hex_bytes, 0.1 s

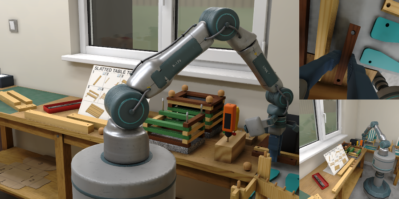R 478 611 1372, 0 100 0, -54 0 -84, 22. Base. Camera 647, 0 27 96, 100 0 0

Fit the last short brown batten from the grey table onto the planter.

7BF8036E7804803832DF1800800800
